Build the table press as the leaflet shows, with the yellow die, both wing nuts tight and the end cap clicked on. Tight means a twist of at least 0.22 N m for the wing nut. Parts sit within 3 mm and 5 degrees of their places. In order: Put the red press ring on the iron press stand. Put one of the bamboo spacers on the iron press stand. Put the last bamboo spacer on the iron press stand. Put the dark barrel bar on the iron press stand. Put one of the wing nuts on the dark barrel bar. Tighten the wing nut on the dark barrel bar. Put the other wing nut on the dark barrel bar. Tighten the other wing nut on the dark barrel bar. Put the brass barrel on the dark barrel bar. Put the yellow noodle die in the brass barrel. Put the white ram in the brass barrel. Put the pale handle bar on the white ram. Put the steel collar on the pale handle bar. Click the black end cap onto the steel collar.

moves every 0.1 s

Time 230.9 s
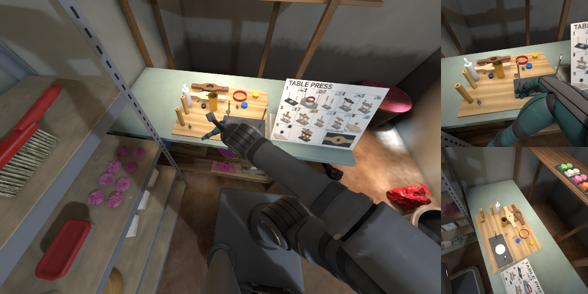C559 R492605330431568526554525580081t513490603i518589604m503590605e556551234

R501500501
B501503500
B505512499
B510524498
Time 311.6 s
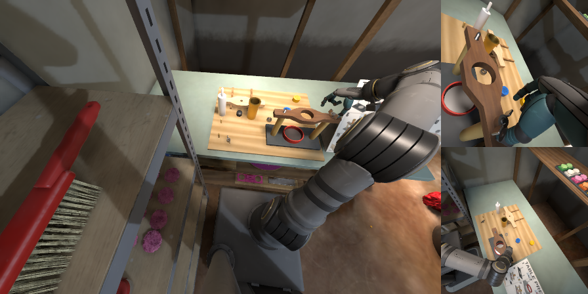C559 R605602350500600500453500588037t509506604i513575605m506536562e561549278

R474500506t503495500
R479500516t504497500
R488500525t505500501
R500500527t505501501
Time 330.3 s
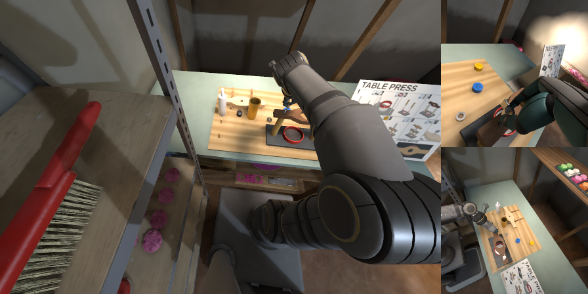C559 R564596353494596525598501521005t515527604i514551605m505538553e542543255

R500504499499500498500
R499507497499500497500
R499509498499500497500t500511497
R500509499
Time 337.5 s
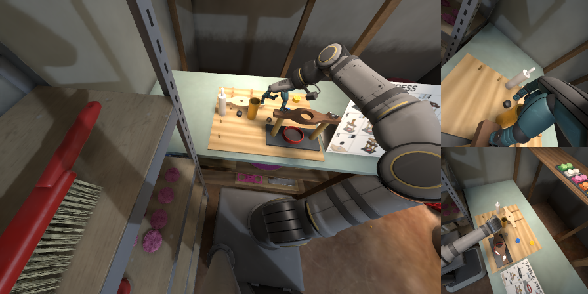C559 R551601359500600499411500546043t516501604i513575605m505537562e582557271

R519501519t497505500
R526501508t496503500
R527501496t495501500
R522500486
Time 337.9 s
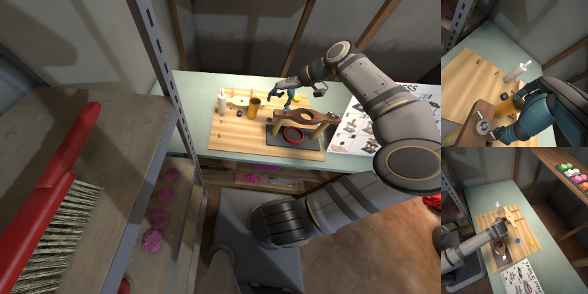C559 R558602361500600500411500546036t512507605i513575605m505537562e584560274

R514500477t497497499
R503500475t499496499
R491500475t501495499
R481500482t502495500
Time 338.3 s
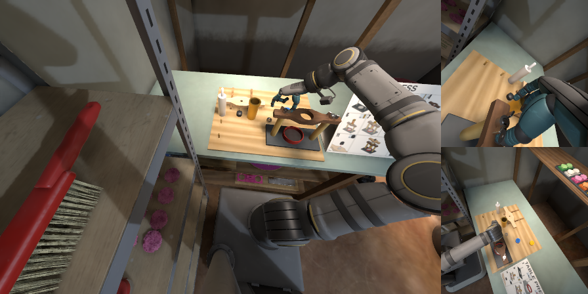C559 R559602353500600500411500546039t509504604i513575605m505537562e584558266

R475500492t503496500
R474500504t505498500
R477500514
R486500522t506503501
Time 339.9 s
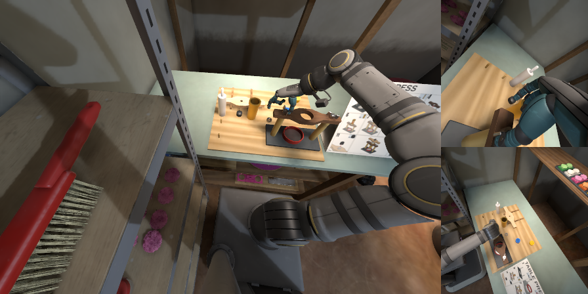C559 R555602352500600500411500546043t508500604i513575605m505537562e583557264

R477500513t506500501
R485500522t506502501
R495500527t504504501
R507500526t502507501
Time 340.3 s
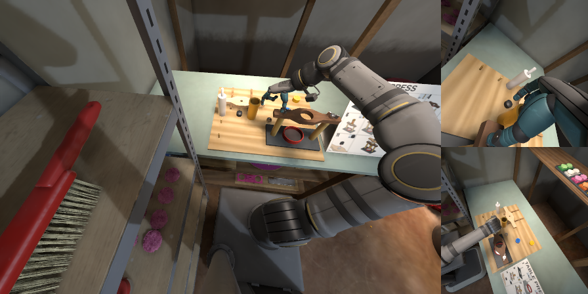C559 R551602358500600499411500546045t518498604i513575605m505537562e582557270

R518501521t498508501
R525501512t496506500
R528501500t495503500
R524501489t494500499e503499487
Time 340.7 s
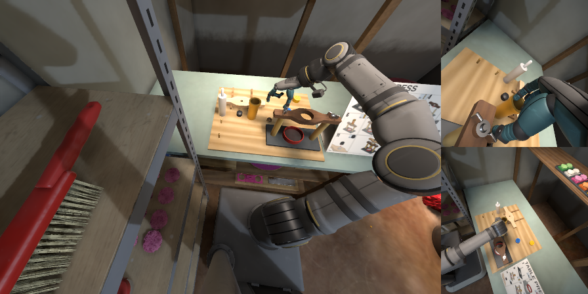C559 R558602361500600500411500546035t516508605i513575605m505537562e584559274

R516500479t494498499
R508500478t495496499
Rt497494499
Rt500494500
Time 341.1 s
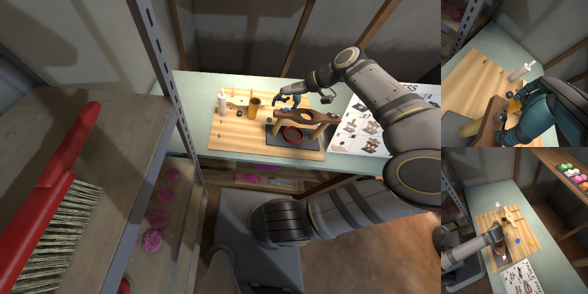C559 R561602355500600500411500546039t509505603i513575605m505537562e584558268

R500500498t502496500
Rt503498500
Rt503499500
R499500499t503500500
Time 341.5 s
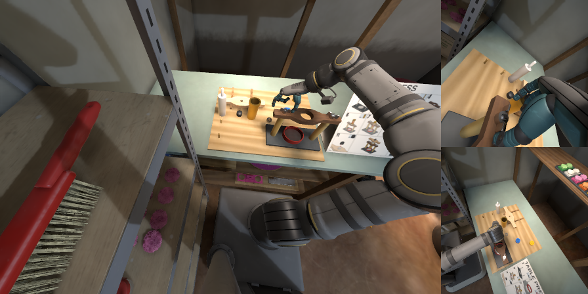C559 R561602355500600500411500546042t511502604i513575605m505537562e584558268

R493500494t503501501
R486500488
R478500490
R474500497t500502501
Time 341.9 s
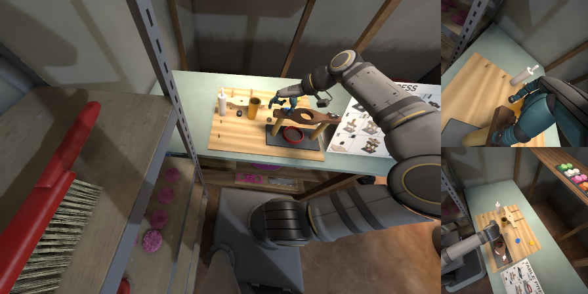C559 R556602352500600500411500546041t514502604i513575605m505537562e582556265

R476500508
R481500518
R491500524t499500500
R501500527
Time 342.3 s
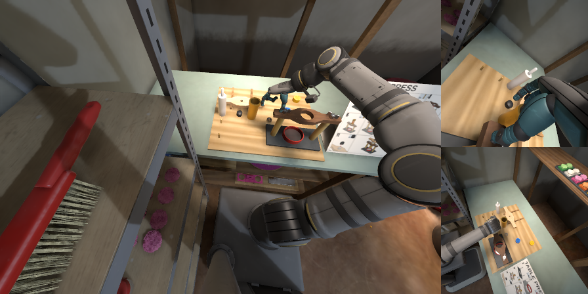C559 R550603357500600499411500546042t514502605i513575605m505537562e581556269

R513500523
R521501516
R526501505t496501499
R526501494
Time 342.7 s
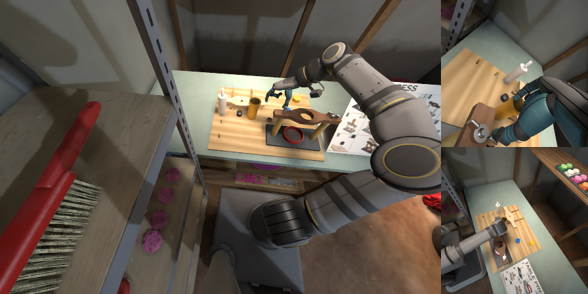C559 R557603362500600500411500546038t514505605i513575605m505537562e583559275

R521500484
R512500477t498497499
R500500475t500496500
R491500478
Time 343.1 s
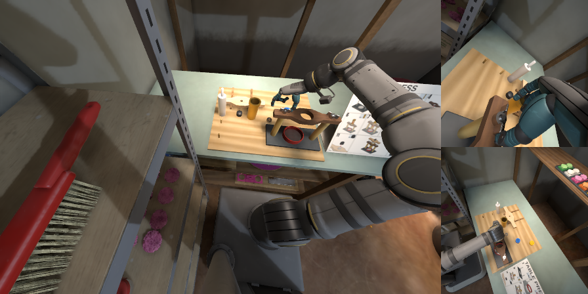C559 R560603355500600500411500546040t509503604i513575605m505537562e583558268

R489500486t503497500
R492500495t504498500
Rt505499500
Rt506500501
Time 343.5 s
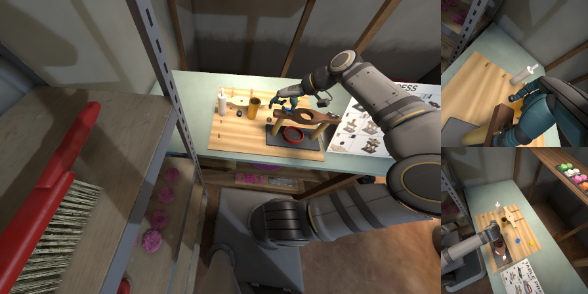C559 R558603353500600500411500546043t510501604i513575605m505537562e582556265

Rt505501501
Rt505502501
Rt504503500
Rt504503500
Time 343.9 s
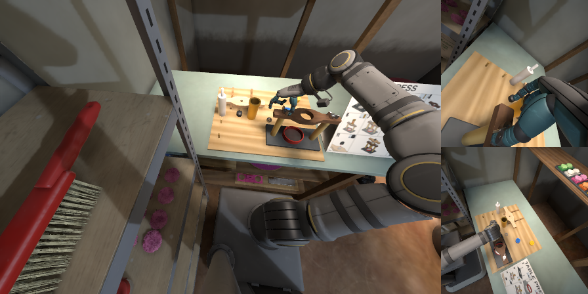C559 R558603353500600500411500546042t513501604i513575605m505537562e582556265

Rt504503500
Rt503503500
Rt501501500i500497500
R500499500500499500500t499500500i500491500
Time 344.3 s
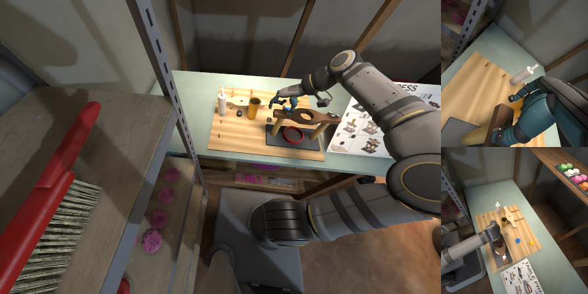C559 R558603353500600500411500546041t514502604i513574605m505537562e582556265

R501500500500498500500i500488500
R502500500500496500500i500488500
R504500501500494500500i500488500
R505500501500493500500i500488500
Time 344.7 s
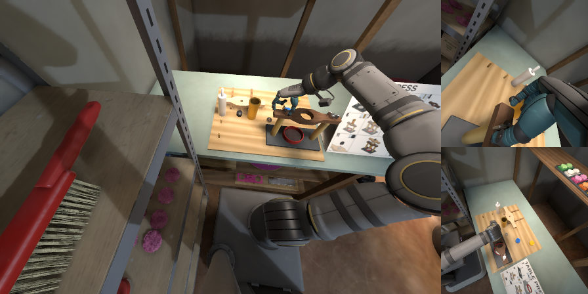C559 R558603353500600500409500541033t513502604i513559605m505537562e583557266

R505500501500493500500t500508500i500496499
R505500500500493500500t501522499i502486496m500500498
R505500500500492500500t500505500i500497500m500500501
R505500501500492500500t500505500m500500501
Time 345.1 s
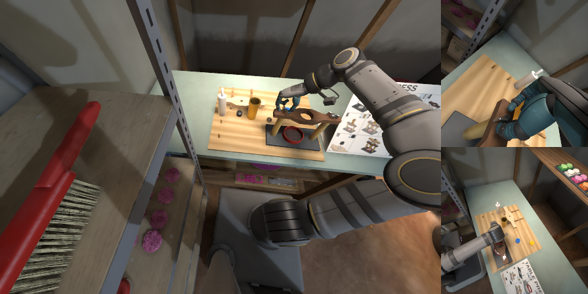C559 R560603352500600500406500533018t513513604i514550604m505537562e585559269

R504500501500492500500t500508499i500498500m500500501
R505501501500493500500t501525494i503482492m500500498
R505501500500493500500t503536487i506470483m500500497
R504500501t503533487
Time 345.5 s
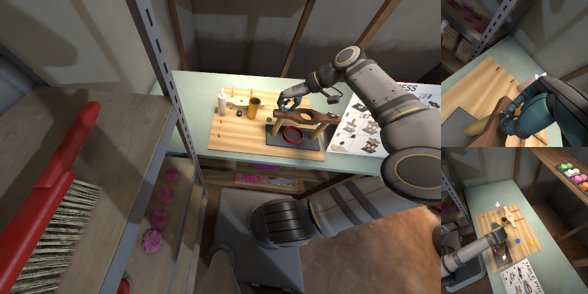C559 R562603353500600500403500525007t514521603i514544602m505537560e587561271

R504500501t503531487i506475485m500500497
R505500501
R505500501i506474484m500500497
R505500501t502526490i505475486
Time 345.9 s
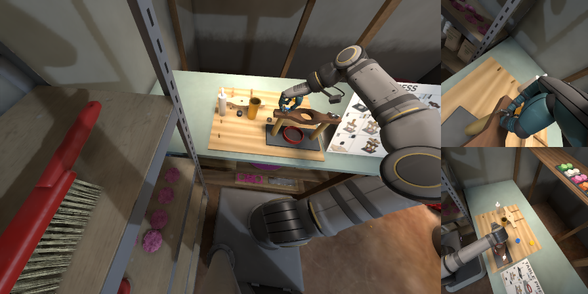C559 R562603353500600500403500523006t514523603i514546604m505537557e588562272

R505500501500502500500t501522492i505477487m500500497
R505500502500509500500t501519494i504479490
R504501502500519500500t500514496i503482492m500500498e490486483
R504500501500534499500t500510498i503485494m500500498e479477471
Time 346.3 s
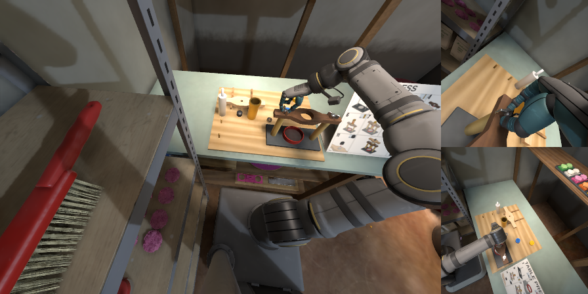C559 R563603353499600500406500535006t514524603i515547605m505537555e587560270

R503500501500546499500t499507498i501488495e467469462
R503500501500554500500t500504499i499490496m500501498
R503500500500557500500t501503499i497492496
R504501501500558500500t502505499i500490496
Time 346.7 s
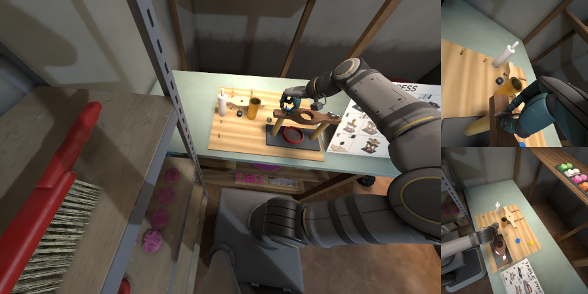C559 R563603353500600500443500582008t512523604i514548605m505538553e574550257

R504503501499558500500t502507498i502486494
R503503501500558500500t502510497i503483492
R503503500500558500500t502513497i504481491
R502502499500557500500t502515496i504480490
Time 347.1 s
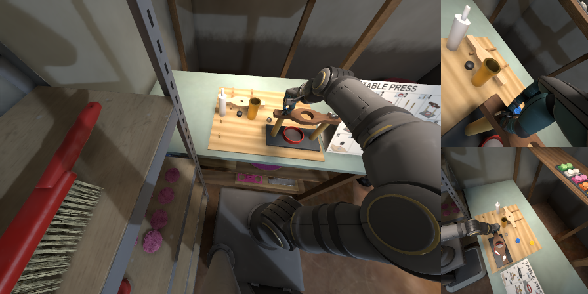C559 R563603353500600499505501600007t513523604i514547604m505538552e556544250

R502502499500557500500t503518494i505478488
R502502499500557500500t503517495i504478489
R502502499501558500500t504515495i504480490
R501502499501558500500t504514496i504481491
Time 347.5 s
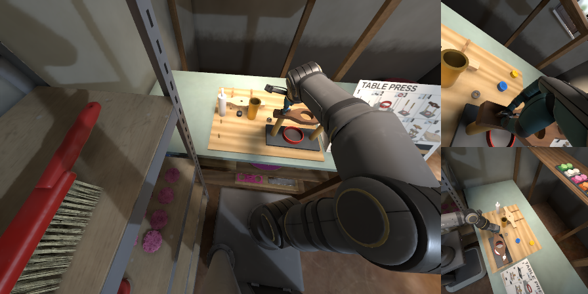C559 R564603353499600499565501576006t512524603i514547604m505538552e548543253

R500502500501557499500t504513496i503482491
R500502500500552499500
R500502500500545499500i503483492
R499502500500535500500
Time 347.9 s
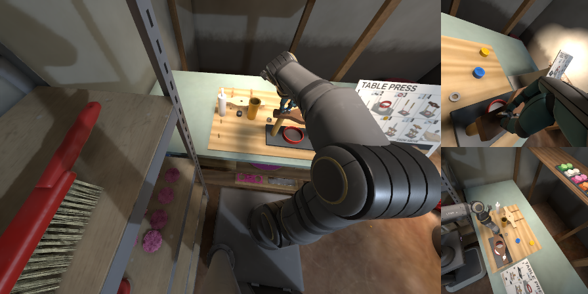C559 R564603353500600500596500529007t512523604i515547604m505538552e543543264

R499501500500526500500i503481491
R499501501500515500500
hold
Rt504512497i503483492
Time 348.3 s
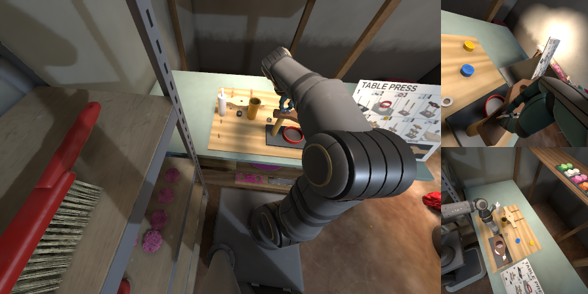C559 R564603353500600500599500512006t512524603i514546604m505538552e542544269

Ri503484492
Rt504511497i503484493
Ri503485493
R498502499500505500500
R498502499500512500500
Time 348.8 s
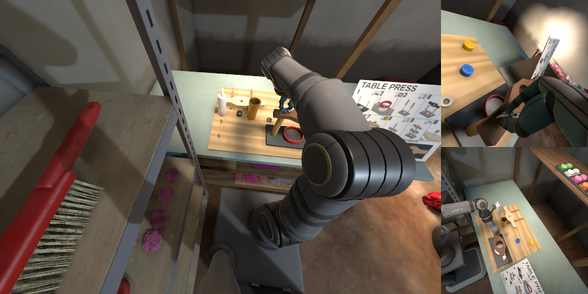C559 R564603353500600500599500510006t513524604i514547604m505538552e542544270

R498502500500521500500
R498501500499529500500t503510498
R498501500499530500500
R498502500500525500500
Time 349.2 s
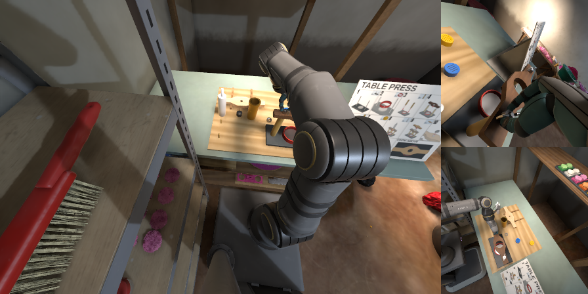C559 R564603353500600500598500483006t513524604i514547604m505538552e541546277

R498502500500517500500
hold
Rt504509497
hold
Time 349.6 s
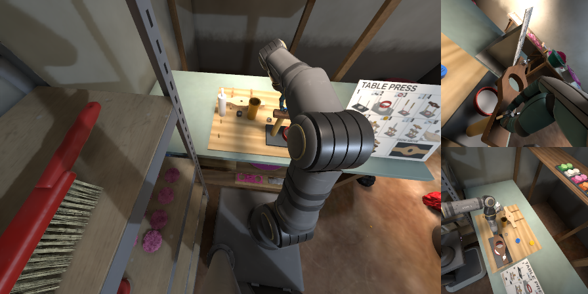C559 R564603353501600500595499469006t513524604i514547604m505538552e540547280

hold
Rt503507498i502489495
Rt500502500i500497499
Rt500499500i500501500
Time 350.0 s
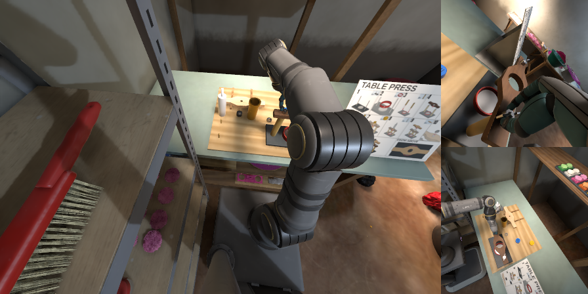C559 R564603353501600500595499468007t513523604i514548605m505538552e540547281

Rt500498500
Rt500498500i500501500
Rt500497500i500501499
Rt500494501i500508500m500500502
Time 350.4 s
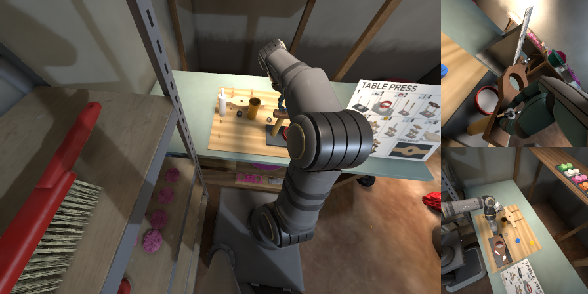C559 R564603353500600500595500468011t513521604i514551605m505538552e540547281

Rt500488501i499517500m500499505
Rt500486501i499522500m500498506
Rt500491500i499514500m500499506
Ri500505500m500500505
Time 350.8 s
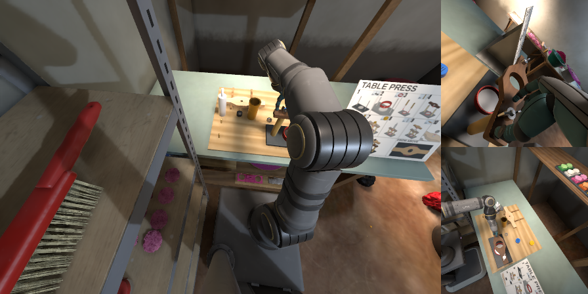C559 R564603353500600500595500468033t513509605i513571605m505536559e540547281

hold
Rm500500502
hold
Rm500500501
hold
R501499500500499500500
R501499500500493500500
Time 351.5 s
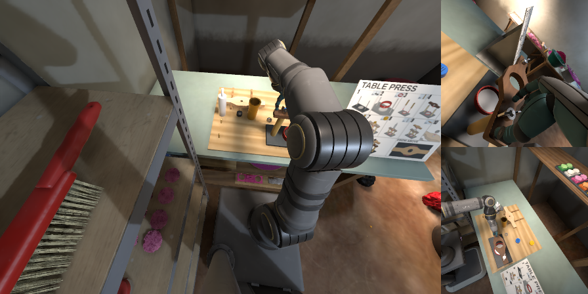C559 R564603353500600500595500469033t513508604i513570605m505537562e540547281

R501498500500486500500
R500496500500482500500
R500492500500480500500
R500488500500481500500
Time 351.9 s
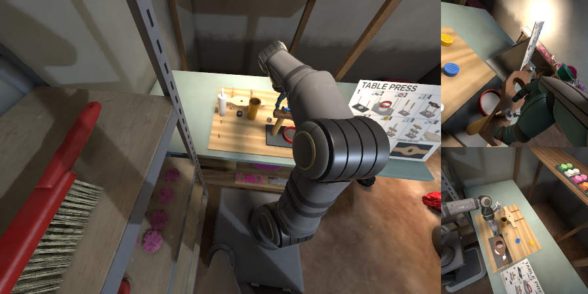C559 R564602353500600500599500489033t513508604i513570605m505537562e541546276

R500486500500479500500
R501490501500470501500
R501494501500458501500
R501498500500448500500
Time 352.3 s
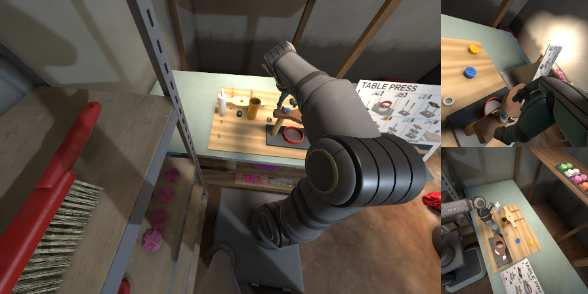C559 R564599353500600500596501526033t513508604i513570605m505537562e543544267

R500499500500442500500
R500500500500439500500e517501457
R501499500501437500500
R501499500501437500500
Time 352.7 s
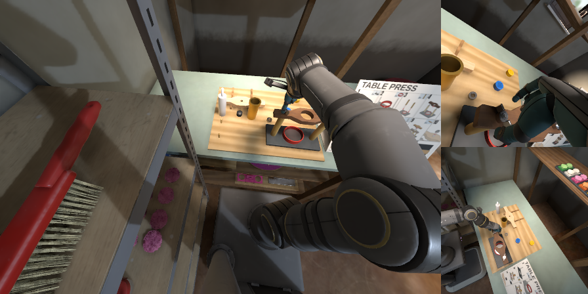C559 R563599353499600499556501583033t513508604i513570605m505537562e548543253

R502499500501437500500
R502499501501437500500
R502500501501437500500e528504507
R501499502501438500500
